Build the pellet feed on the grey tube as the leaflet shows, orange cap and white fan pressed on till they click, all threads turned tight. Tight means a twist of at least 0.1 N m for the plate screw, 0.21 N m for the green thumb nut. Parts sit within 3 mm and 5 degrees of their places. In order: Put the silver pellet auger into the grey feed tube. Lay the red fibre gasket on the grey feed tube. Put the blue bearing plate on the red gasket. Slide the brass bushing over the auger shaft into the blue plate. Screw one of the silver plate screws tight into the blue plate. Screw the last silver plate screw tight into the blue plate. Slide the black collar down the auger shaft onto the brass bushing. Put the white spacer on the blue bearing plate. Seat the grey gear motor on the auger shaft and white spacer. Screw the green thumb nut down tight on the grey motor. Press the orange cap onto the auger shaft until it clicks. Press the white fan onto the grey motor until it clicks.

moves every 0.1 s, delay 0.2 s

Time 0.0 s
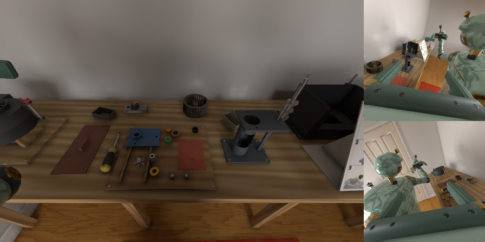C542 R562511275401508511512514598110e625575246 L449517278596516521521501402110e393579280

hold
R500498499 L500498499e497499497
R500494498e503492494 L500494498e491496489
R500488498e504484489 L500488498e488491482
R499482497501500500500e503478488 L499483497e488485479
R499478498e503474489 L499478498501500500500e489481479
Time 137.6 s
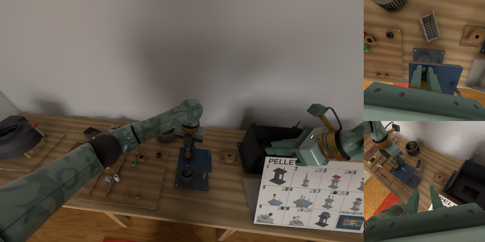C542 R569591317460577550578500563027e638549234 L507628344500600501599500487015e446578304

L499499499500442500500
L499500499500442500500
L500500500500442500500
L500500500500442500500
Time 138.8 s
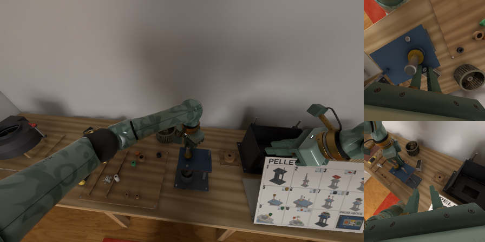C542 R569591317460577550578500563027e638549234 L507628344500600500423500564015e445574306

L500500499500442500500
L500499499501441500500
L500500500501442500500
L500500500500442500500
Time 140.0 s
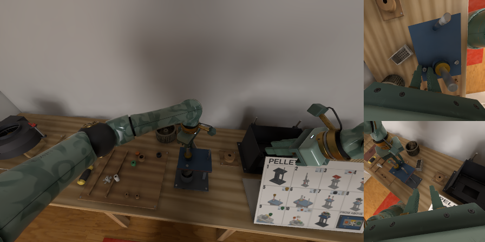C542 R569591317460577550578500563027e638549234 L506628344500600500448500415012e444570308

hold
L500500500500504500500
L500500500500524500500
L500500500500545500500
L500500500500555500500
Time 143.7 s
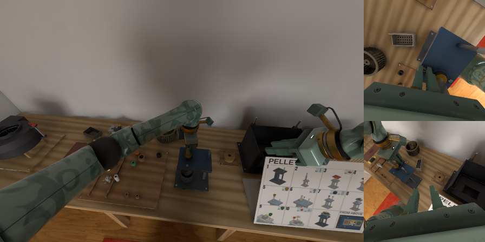C542 R569591317460577550578500563027e638549234 L506628344500600500513500401009e447579304

hold
L500500500500496500500
L500499500500476500500
L500498500501454500500
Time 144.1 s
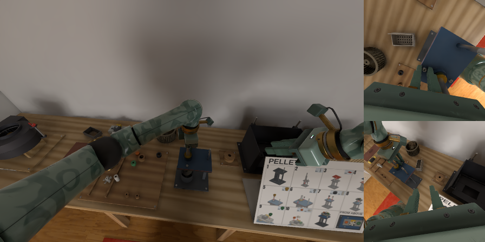C542 R569591317460577550578500563027e638549234 L506629344500600500513500401015e447579304

L500498500501444500500
L500499500500443500500e500501500
L500499499500442500500
L500500499500442500500
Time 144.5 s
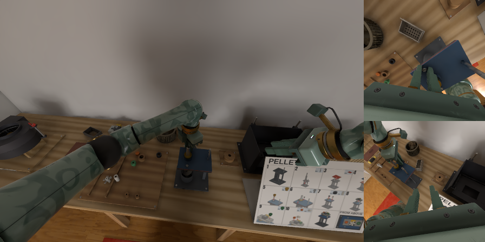C542 R569591317460577550578500563027e638549234 L506628344500600500564500423015e446578304

L499499500500442500500
L499500499500442500500
L500500499500442501500
L500500500500442501500
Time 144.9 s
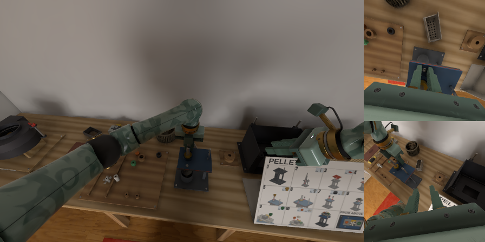C542 R569591317460577550578500563027e638549234 L506628344500600500600500498015e446578304

L500499500500442500500
L500499500501442500500
L500499499500442500500
L499500499500442500500e500499500
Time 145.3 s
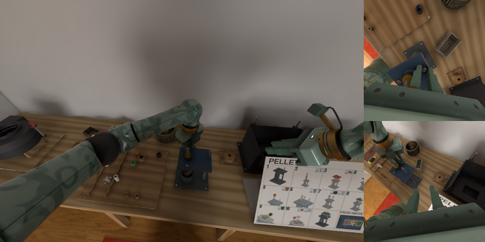C542 R569591317460577550578500563027e638549234 L506628344500600500567500574015e445576305

L499500500500442500500
L500500500500442500500
L500500499500442500500
L500499499500442500500
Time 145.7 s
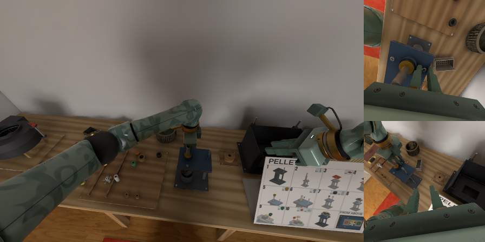C542 R569591317460577550578500563027e638549234 L506628344500600500487500599015e445576306

L500499500500442500500
L500499500500441500500
L499500499500442501500
L499500499500442500500
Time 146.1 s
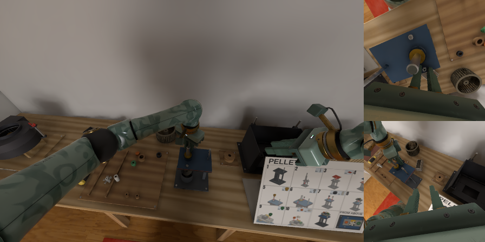C542 R569591317460577550578500563027e638549234 L506628344500600500417500555015e444574306

L500500500500442500500
L500500500500442500500e500499501
L500500500500442500500
L500500499500446500500
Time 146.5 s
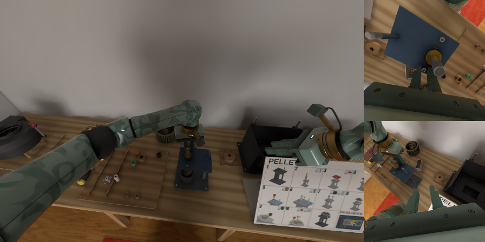C542 R569591317460577550578500563027e638549234 L506628344500600500404500472015e444572307

L500500499501466500500
L500500500501487500500
L499500500500498500500
hold
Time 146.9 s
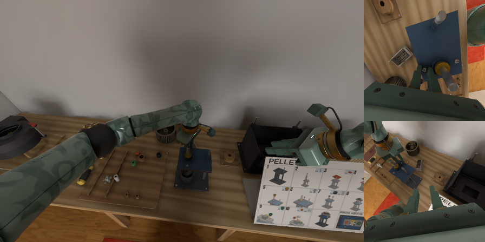C542 R569591317460577550578500563027e638549234 L506628344500600500446500416015e444571308

L500499500500500500492
hold
hold
hold
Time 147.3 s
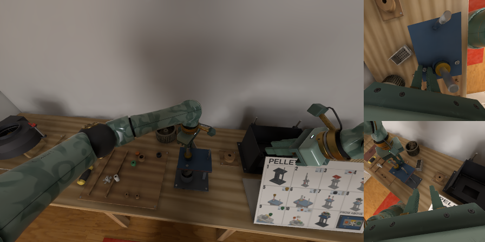C542 R569591317460577550578500563027e638549234 L506628344500600500448500415010e444571308

L500499499500504500497
L500499499500524500497
L500499499500546500497
L500499499500556500497
L500499499499558500497
